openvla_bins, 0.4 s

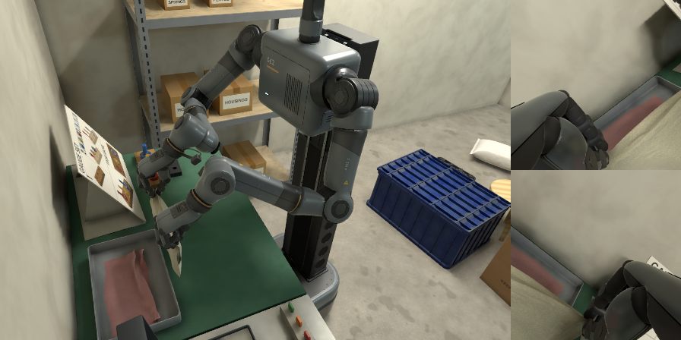R -300 65 1070, -16 80 58, -90 12 -41, 0, tips 17 30 123, 23 46 123, 6 43 122, -14 43 57. L -216 181 930, -16 81 57, 90 -12 42, 0, tips 17 -32 122, 23 -45 123, 6 -42 122, -14 -42 57. Base. Camera 915, 5 -79 -62

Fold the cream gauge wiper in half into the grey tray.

80 159 83 120 116 142 0 128 128 128 128 128 128 128 128 128 128 128 128 80 159 84 120 117 141 0 128 128 128 128 128 128 128 128 128 128 128 128 128 128 128
